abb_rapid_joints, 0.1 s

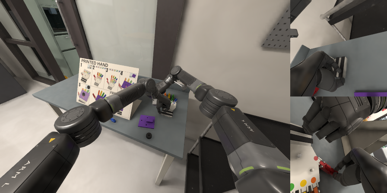R joints 92 29 -82 32 125 -85 -110, 652 -246 27, 25 12 -96, -28 96 5, 0, tips 15 37 125, 17 53 126, 6 45 63, -10 43 56, -22 41 51. L joints 90 -15 -82 44 101 -61 -38, 514 -236 26, 0 -1 -100, 2 100 -1, 5, tips 15 -32 125, 15 -62 125, 6 -44 74, -10 -40 66, -21 -40 60. Torso joints 213. Base. Head -14 32. Camera 143 -24 471, 76 -20 -62, -24 -97 3
T_ROB_R: MoveAbsJ [91.6,28.6,-81.9,32.4,125.2,-85.0,-110.2], vmax, fine, tool0;
T_ROB_R: g_MoveTo 0.0;
T_ROB_R: Set_thumb [15.4,37.2,124.6];
T_ROB_R: Set_index [17.1,53.5,126.1];
T_ROB_R: Set_middle [6.5,45.0,62.6];
T_ROB_R: Set_ring [-10.3,42.7,56.2];
T_ROB_R: Set_little [-21.9,41.3,51.0];
T_ROB_L: MoveAbsJ [90.5,-15.1,-82.1,44.1,100.9,-61.0,-38.2], vmax, fine, tool0;
T_ROB_L: g_MoveTo 5.4;
T_ROB_L: Set_thumb [14.8,-32.4,124.6];
T_ROB_L: Set_index [15.4,-61.8,125.1];
T_ROB_L: Set_middle [6.3,-43.8,74.5];
T_ROB_L: Set_ring [-9.9,-40.2,66.2];
T_ROB_L: Set_little [-21.5,-39.5,59.9];
Set_torso [213.1];
Set_base [0.0,0.0,0.0];
Set_head [-13.8,31.6];

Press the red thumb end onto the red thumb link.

T_ROB_R: MoveAbsJ [90.8,28.2,-81.6,31.6,124.9,-84.7,-110.9], vmax, fine, tool0;
T_ROB_R: Set_thumb [18.0,47.2,121.6];
T_ROB_R: Set_index [17.4,43.6,122.7];
T_ROB_R: Set_middle [6.5,45.0,62.5];
T_ROB_R: Set_ring [-10.4,43.0,56.0];
T_ROB_R: Set_little [-21.3,40.9,51.3];
T_ROB_L: MoveAbsJ [90.3,-15.2,-82.4,43.7,100.7,-61.1,-38.3], vmax, fine, tool0;
T_ROB_L: g_MoveTo 6.8;
T_ROB_L: Set_thumb [15.6,-32.5,125.0];
T_ROB_L: Set_index [14.3,-63.9,125.5];
T_ROB_L: Set_middle [6.2,-43.3,74.0];
T_ROB_L: Set_ring [-9.9,-40.3,66.2];
T_ROB_L: Set_little [-21.2,-39.5,60.0];
Set_base [-0.2,0.0,0.0];
